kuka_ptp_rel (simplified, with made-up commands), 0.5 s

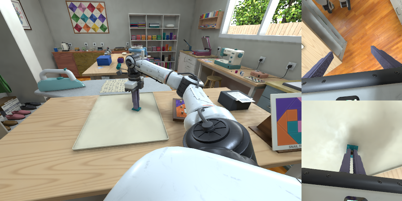R joints 62 78 -46 72 -100 104 -8, 409 -610 32, 0 0 -100, -2 -100 0, 9. L joints 146 8 -139 43 151 -111 22, 492 182 362, 0 0 -100, 0 100 0, 128. Torso joints 401. Base. Head -68 30. Camera 104 -84 418, 32 -80 -50, -93 -37 0

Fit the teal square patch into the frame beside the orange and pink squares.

R: PTP_REL {A1 -2.34, A2 10.83, A3 1.41, A4 6.54, A5 7.05, A6 0.65, A7 12.57}
R: GRIP(6.4)
